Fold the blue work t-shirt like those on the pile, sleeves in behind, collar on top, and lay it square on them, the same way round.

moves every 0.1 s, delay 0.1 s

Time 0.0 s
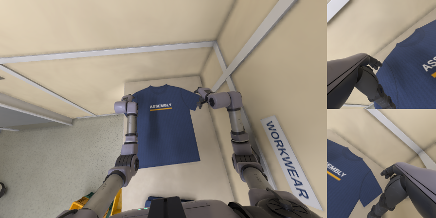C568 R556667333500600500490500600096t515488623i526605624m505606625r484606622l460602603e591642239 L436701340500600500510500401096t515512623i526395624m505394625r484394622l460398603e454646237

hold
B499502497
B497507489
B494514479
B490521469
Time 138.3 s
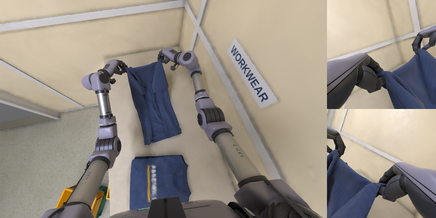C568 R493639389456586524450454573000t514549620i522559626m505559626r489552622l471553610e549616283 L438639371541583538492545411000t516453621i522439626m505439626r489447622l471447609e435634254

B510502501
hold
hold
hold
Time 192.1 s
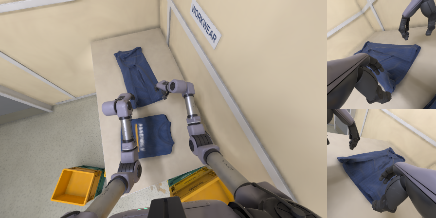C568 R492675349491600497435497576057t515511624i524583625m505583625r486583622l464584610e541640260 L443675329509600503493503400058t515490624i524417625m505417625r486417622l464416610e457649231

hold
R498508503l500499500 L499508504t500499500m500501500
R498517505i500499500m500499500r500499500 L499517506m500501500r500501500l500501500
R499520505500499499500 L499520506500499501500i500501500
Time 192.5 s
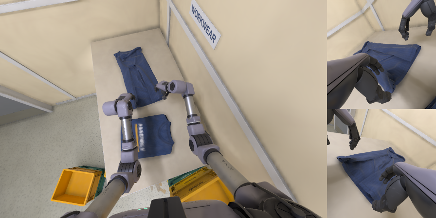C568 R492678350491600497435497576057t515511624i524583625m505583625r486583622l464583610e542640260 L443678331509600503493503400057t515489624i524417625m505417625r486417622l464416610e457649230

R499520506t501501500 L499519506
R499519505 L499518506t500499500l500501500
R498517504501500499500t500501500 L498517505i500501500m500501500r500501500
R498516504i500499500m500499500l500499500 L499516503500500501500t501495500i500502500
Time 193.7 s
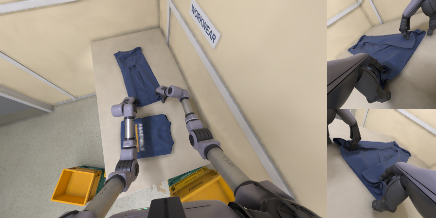C568 R490698354493600498434497575053t515512624i524580625m505579625r486582622l465582610e541635266 L441698335507600503495504400053t515487624i524420625m505419625r486419622l465418610e454649231

R501504498500500500500t501515499i499493500m500497500r501493500l501494500 Lt501486499i499507500m500503500r501506500l501506500
Rt500502500i500498500m500498501r500498500l500500499 L500503498500500500500t500498500i500502500r500502500l500501500
R502503498500500500500t500502500i500496500m500496501r500497500l500499500 L500503497t500497500i500503500r500502500l500502500
Ri500499500m500499501l501497500 Lt501485497i499511499m500506500r500505500l501505500
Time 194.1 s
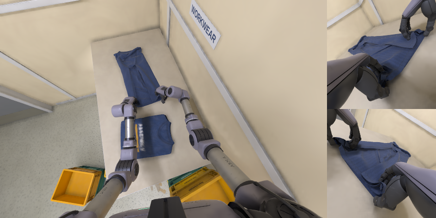C568 R490698354492600499434496575042t515520624i523576625m505578625r487577622l465579609e541636266 L441698336507600504495505400043t515480624i523423625m505422625r487423622l465422610e454649231

Rt501517497i499491499m500497500r500496500l501494500 L500503497500500500500t500498500i500503500m500502501r500504500l500502500
Rt503534490i499483496m500492498r500496500l501495500 Li500503500m500504501r500503500l501503500
R502504497500500500500t500498500i500499500m500497500l500500499 Lt499505501i500502500m500504500r500503500l501503500
Rt499489504i500502502m500496501r500496500l500498500 Lt500500501m500505500r500503500
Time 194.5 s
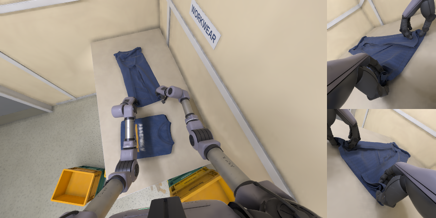C568 R490698354491600500434494575014t517540619i522565623m505574624r487572622l466573609e542636265 L441698336507600505495506400036t515477624i523428625m505424625r487428622l467427610e454649231

Rt498486505i500503502m500497501r500496500l501495500 L501504496500500500500t500497500i500504500m500505500r500504500l501504500
Rt499498502i500498501m500496501r500496500 Lt500496500i500504500m500505500r500504500l501504500
R501504497500500500500t500503500i500496500m500496500r500496500l501495500 Lt500496500i500505500m500507500r500504500l501505500
Rt500503500i500496500m500495500r500496500l501496500 Li500502500m500501500
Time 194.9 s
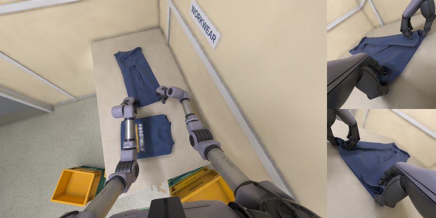C568 R490698355491600500434494574029t515526625i522568626m505573625r487568622l467569609e542636265 L441698336507600507495507400030t515474624i522431626m505426626r487432622l467431610e454649230

R502504496t500505500i500495500m500493500r500495500l501495500 L501504496500500499500t502481494i499511497m500506498r500503500l501503500
R502504496499501501500m500495500 Lt504465485i498520493m500511496r500503500
Rt500505500i500495500m500499500r500496500l501496500 Lt505461479i498523491m500514496l500502500
R502504496500500500500t501513496i499492498m500495499r500496500l501496500 Lt503474485m500511497r500503500l500502500
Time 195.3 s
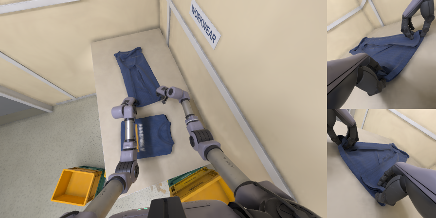C568 R490698355490599501434492575021t515530625i522563626m505570626r488563622l468563609e542637264 L442698336508599508495508400003t517455619i522440624m505434623r488436622l468435610e454649229

Rt503530488i499483494m500490497r500496500 L500502497500500500500i498519493l501502500
Rt506540477i498477489m500485495 Lt504475485i498521492m500509497r500503500l501503500
R501504497500500500500t505533480i498479490l500499500 L500503497500500500500m500509497r500503500l501503500
Ri498478490m500488496r500498499l500498500 Lt504474484i498523491m500510497r500503500
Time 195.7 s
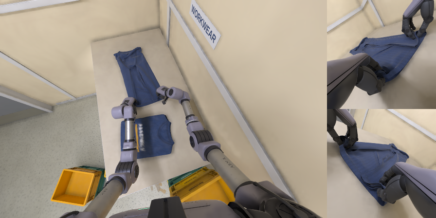C568 R490698354489599502434491575003t515543621i521558625m505565624r488560622l469560609e542637264 L441698336507599508495509401001t516453619i522439624m505436623r488439622l469438610e454649229

Rt505532480r500497499 L501503496500500500500r500503500l500502500
R501504497499500500500i498477489m500488496l500498500 Lt504473484i498524490m500510497l500502500
Rt505533480i498476489r500496500 Lt505472483m500510497r500503499
R502503497l500499500 Li498525490l500502500
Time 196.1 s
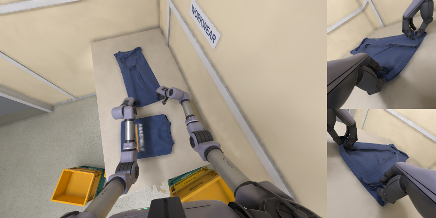C568 R490698355489599503434490575002t515544621i521559625m505563624r488558623l470557609e542637264 L441698336507599509495510401000t516453620i522439625m505437624r488442622l469441610e454650229

Rm500488496l500499500 L500503497m500511496
Rt506533479r500497499l500499500 Lt505471482i498526489r500502500
Ri498475488l500499500 Lm500511496r500502500l500501500
Rm500488495r500497499l500499500 Lr500502500l500501500
Lt505470481i498526488m500512495r500502500l500501500
R502503497499500500500t506534479 L501502497499500499500i498527488
R502501497 L501500497l500501500
R501498497498499500500 L500498497499500498500
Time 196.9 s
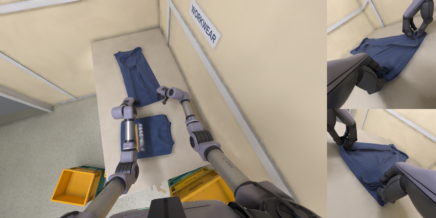C568 R490698354488599503434490575002t515544621i521559625m505563625r488557623l470556609e542637263 L441698336508599509495510401000t516453620i522439626m505438624r488444622l470443610e454650229

R501495497r500497499 L500495498499501498500r500502500
R501491499499500501500i498474488m500488495 L500491499499501498500t505469481
R501488499 L500487499500500498500
R500486500 L500486500500500498500
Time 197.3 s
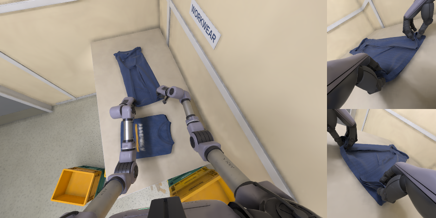C568 R491695354488599501434491574002t516544622i522559625m505562624r488557623l470556609e543638263 L441696335511599508494509401000t516453620i522439626m505439624r489445622l470444610e453650229

R500485500499499501500r500497499l500499500 L500485500500501498500m500511495l500501500
R500484500 L499483500500501498500t505469480i498528487
R501484500 L500484500
R500491500499500500500 L500491500499500499500
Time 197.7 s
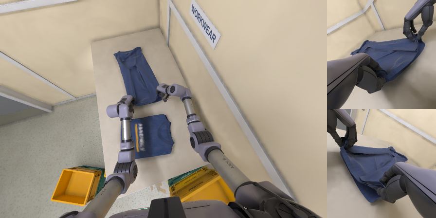C568 R491688354487599500433491574002t516544622i521559625m505562624r488556622l470555609e543638263 L441688335514599509494509401000t516453621i522438626m505439624r489446622l470445610e452650229

R500497500
hold
L500500499
Rm500488495
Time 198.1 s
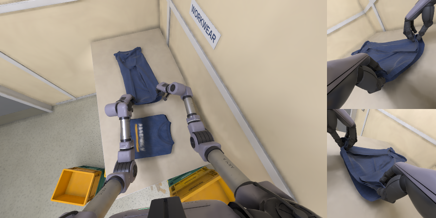C568 R491686354487599499433491574002t516544622i521559625m505562624r488556622l470555609e543638263 L441686335514599508494509401000t516453621i522438626m505439624r489446622l470445610e452649230

hold
hold
L501501499
Rt506535478
hold
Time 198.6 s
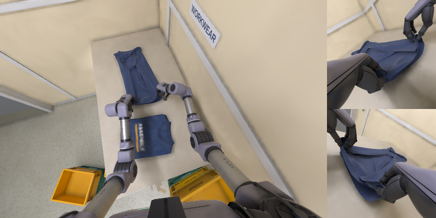C568 R491686354487599499433491574002t516544622i521559626m505562624r488556622l470555609e543638263 L442686335514599508494509401000t516453621i522438626m505439624r489446622l470445610e452650230

Ri498473488
hold
R501497499r500497499 L500496498
R502490497l500499500 L501490496500501499500
R503486495500499500500t506536478i498473487 L501486495
R503485495 L501485494500501499500
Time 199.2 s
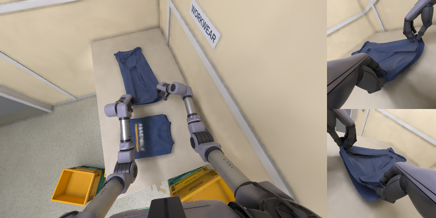C568 R491684353487599499433491574002t515543622i521558626m505561624r488556622l470555609e543638262 L442684334515599508493509401000t516453621i522438626m505439624r489446622l470445610e452650229

R503485496m500488495 L501485494500501498500
R503485495499500501500r500497499 L501485495
R503485495t506536477 L501485495499501499500
R503485496499499500500 L502484495
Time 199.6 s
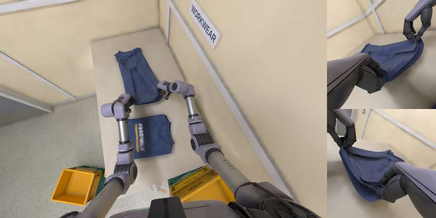C568 R492677351486599499433491573002t515543622i521559626m505561625r488556622l470554609e544640260 L442677331517598508492509401000t516453620i522438626m505439624r489446622l470445610e452650228

R503485496 L501484495500501499500
R502485496 L501485495500501498500
R502485496 L501485495
R502485496 L501485496499501499500
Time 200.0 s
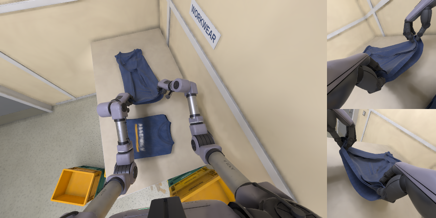C568 R494671349486599499432491573002t515543622i521559626m505561625r489555622l470554609e544640260 L443671329519598507491509401000t516453620i522438626m505439624r489446622l470445610e452650228

R502485497499499501500 L501485496500501499500
R502485496 L501485496500501498500
R502485496 L501486496
R501485497 L501485496
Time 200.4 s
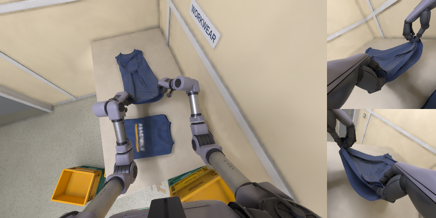C568 R494664348485599498432491573002t515543622i521559626m505561625r489555622l470554609e545640260 L443665327521598507490509401000t516453620i522438626m505439624r489446622l470445610e452650229

R501485497 L501485496499500498500
R502485496499500501500 L501485496499501498500
R502485496 L501485496500501498500
R502485497499499500500 L501485497
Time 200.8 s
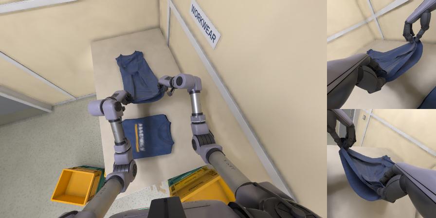C568 R495658346484599497432491573002t515543622i521559626m505561625r489555622l470554609e545640261 L444658326523597506490508401000t516453620i522438626m505439624r489446622l470445610e451649231

R501485497 L501485497500501499500
R501485497 L501485497499501498500
R502485496 L501485496
R502486497499500501500 L501486497500501499500
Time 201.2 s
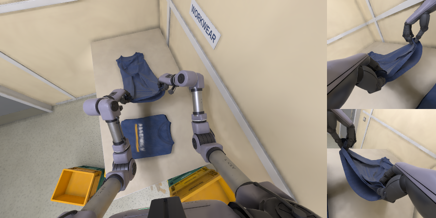C568 R496651344484599497431492572002t516543622i521559626m505561625r489555622l470554609e545639262 L445651324525597506489509401000t516453620i522438626m505439624r489446622l470445610e450649233

R501485498 L501485498500501498500
R501485498 L500485498
R501485497500499500500 L501485497
R502485497499499500500 L502485497500501498500
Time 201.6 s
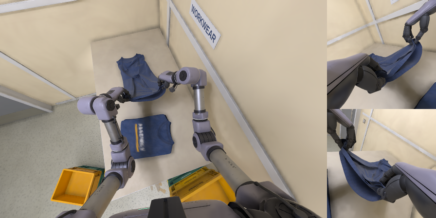C568 R496645343483599496431491572002t516543622i521559626m505561625r489555622l470554609e546638264 L445645323527596505489509401000t516453620i522438626m505439624r489446622l470445610e449648235

R501489498 L501489498
hold
hold
hold
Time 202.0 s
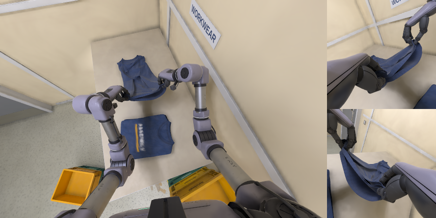C568 R496640342483598495431492572002t516543622i521559626m505561625r489555622l470554609e546637265 L445640322528596505488509401000t516453620i522438626m505439624r489446622l470445610e448647237

L500500500
hold
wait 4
R501507497 L501507498
R501514495 L502514495
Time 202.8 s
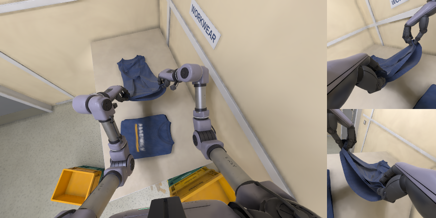C568 R497641342483598495431492572002t516543622i521559626m505561625r489555622l470554609e546637264 L445641322528596505488509401000t516453620i522438626m505439624r489446622l470445610e449647236

R501517493 L502517493
R501517494 L502516494
R501516495 L502516494
R502516494 L502517494
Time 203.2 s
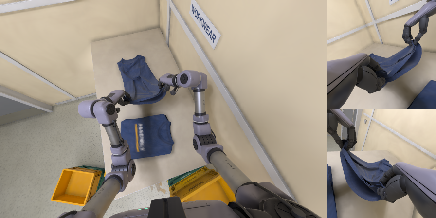C568 R497649339483598495431492572002t516543622i521559626m505561625r489555622l470554609e547641260 L446649319529596505488509401000t516453620i522438626m505439624r489446622l470445610e450650230

R501517493 L502517494
R501516494 L502515494
R500510497 L501509496
hold
